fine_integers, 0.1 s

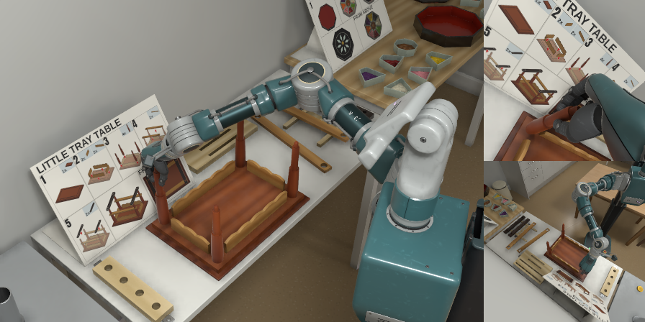R 687 -230 190, 0 0 -100, 94 -35 0, 13, tips 15 32 125, 21 59 126, 4 59 125, -10 40 66, -21 39 60. Base. Camera 66 808 1308, 26 -70 -66, -94 -35 1
68735,-22989,19044,-25822,-17886,71,1277,1505,3157,12462,2064,5948,12578,415,5920,12531,-979,4009,6629,-2129,3903,5954,0,0,0

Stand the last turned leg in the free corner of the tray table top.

68727,-23037,18579,-25823,-17881,71,0,1488,4055,12210,2029,5518,12451,440,5541,12375,-1031,4011,6614,-2059,3908,5952,-1,0,2
